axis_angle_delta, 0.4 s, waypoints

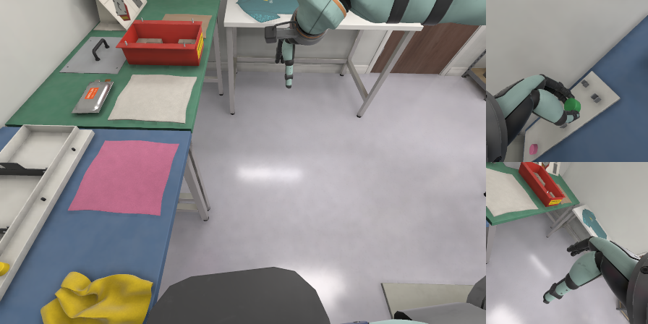R 555 -152 294, 0 0 -100, 100 0 0, 81, tips 13 -10 103, 18 89 104, 3 89 105. L 23 767 99, -1 1 -100, -5 -100 -1, 20, tips 12 -22 104, 20 -54 106, 5 -55 105. Base. Camera 112 -6 577, 57 -7 -82, -11 -99 1

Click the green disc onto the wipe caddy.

right position: 0.0 0.0 0.0
left position: 13.6 -7.2 1.0; rotation: -0.01 -0.02 -1.00 20.3; gripper: 0.5; thumb: 0.3 -2.0 -0.7; index: -0.2 1.2 -0.4; middle: -0.1 0.8 -0.4
base: 0.0 0.0 0.0
